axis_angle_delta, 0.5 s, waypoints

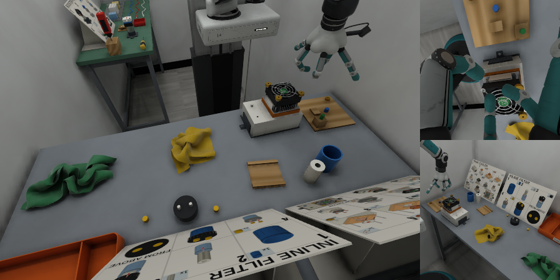R 458 217 208, -12 12 -99, 38 -91 -16, 36, tips 0 -26 132, 113 -36 129, 15 21 133, -15 21 132, -113 -36 129. Base. Camera 979 -234 578, -64 9 -76, 20 98 -6

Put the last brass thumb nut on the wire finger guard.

position: -2.3 6.5 -2.7; rotation: 0.07 -0.14 0.99 57.7; gripper: 3.5; thumb: 0.0 -0.1 0.0; index: 0.0 0.0 0.0; middle: 0.0 -0.1 0.0; ring: 0.0 0.0 0.0; little: 0.0 0.0 0.0
base: 0.0 0.0 0.0
